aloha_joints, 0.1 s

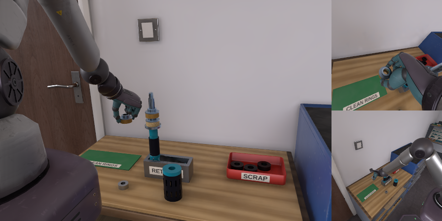R joints -25 49 -11 97 83 -14 -19, 652 129 180, 25 28 -93, 76 -65 0, 22, tips 15 21 124, 15 72 125, 6 45 63, -10 43 55, -22 42 51. Torso joints 787. Base. Camera -117 -279 466, 90 31 -30, 31 -95 -5
[-0.433, 0.856, -0.194, 1.688, 1.444, -0.244, -0.334, 0.23, 0.015, 0.021, 0.124, 0.015, 0.072, 0.125, 0.006, 0.045, 0.063, -0.010, 0.043, 0.055, -0.022, 0.042, 0.051, 0.787, 0.000, 0.000, 0.000]

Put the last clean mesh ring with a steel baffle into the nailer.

[-0.342, 0.673, -0.122, 1.752, 1.769, -0.266, -0.763, 0.08, 0.016, 0.031, 0.122, 0.016, 0.061, 0.123, 0.006, 0.045, 0.063, -0.010, 0.044, 0.055, -0.021, 0.041, 0.051, 0.787, 0.000, 0.000, 0.000]
